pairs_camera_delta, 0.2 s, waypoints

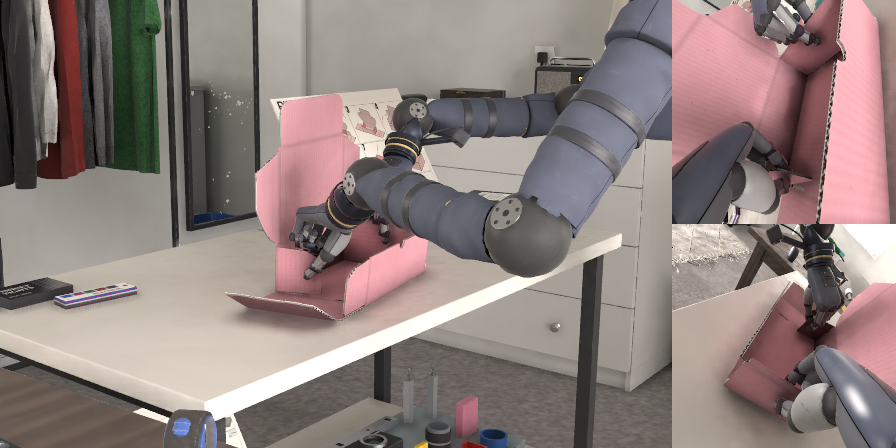R 92 20 1655, -3 99 17, -49 13 -86, 0, tips 15 44 122, 16 62 124, 6 46 61, -10 42 56, -22 41 51. L -37 75 1480, -40 86 31, 19 41 -89, 0, tips 10 -44 121, 17 -53 124, 6 -46 62, -10 -43 56, -22 -42 51. Base. Camera 413, 0 -98 -21

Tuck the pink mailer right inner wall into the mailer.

R: position x=+0 y=+29 z=+14 rotation rx=+0.7 ry=+0.6 rz=-1.7 grip=+1 thumb thumb_x=+2 thumb_y=+18 thumb_z=-9 index index_x=+3 index_y=-19 index_z=-7 middle middle_x=+0 middle_y=-1 middle_z=+1 ring ring_x=+0 ring_y=+0 ring_z=+0 little little_x=+0 little_y=+0 little_z=+0 | L: position x=+5 y=+13 z=-1 rotation rx=-1.0 ry=+0.2 rz=-0.9 thumb thumb_x=+10 thumb_y=-25 thumb_z=-13 index index_x=+6 index_y=+27 index_z=-16 middle middle_x=+0 middle_y=+1 middle_z=+2 ring ring_x=+0 ring_y=+0 ring_z=+0 little little_x=+0 little_y=+0 little_z=+0 | base forward=+0 left=+0 turn_left=+0.0
